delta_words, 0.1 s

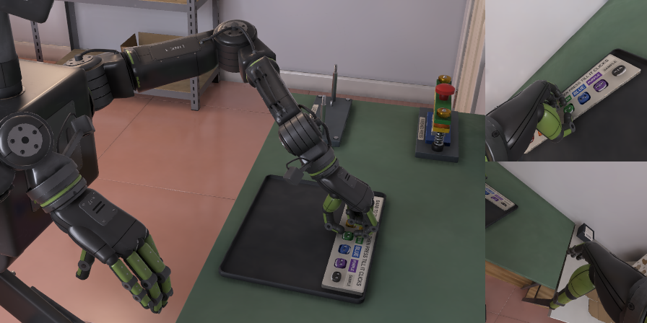R -153 578 657, 0 100 0, 94 0 -33, 96, tips 15 -12 123, 21 106 124, 4 106 125, -13 107 122, -28 104 102. L 205 780 1019, 3 100 -1, -93 3 36, 8, tips 18 -31 106, 18 -62 108, 6 -44 71, -10 -40 61, -21 -40 56. Base. Camera 789, 0 52 86, 100 0 0

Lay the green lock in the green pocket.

R right 0 tipaway 0 L close 1t499500500i499500500m500500502r500500502l500500502 B500500500
